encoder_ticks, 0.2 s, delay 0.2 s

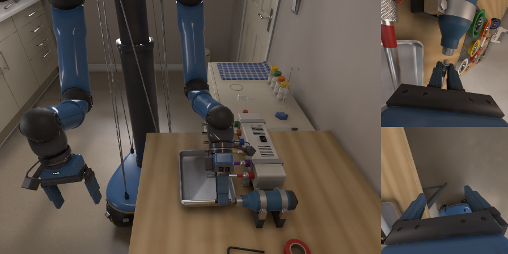R joints 3 34 87 9 -108 -166, 653 -212 956, 21 13 -97, -21 -96 -18, 94. L joints -2 23 89 8 -65 -100, 723 162 937, 72 -15 -68, 66 -14 73, 17. Torso joints 660. Camera 1108 -27 1520, -76 19 -62, 23 97 1
2080,2433,3033,2145,818,158,94,2021,2307,3064,2134,1304,916,17,660

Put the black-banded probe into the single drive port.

2080,2433,3033,2145,818,158,94,2031,2306,3061,2139,1313,910,0,660
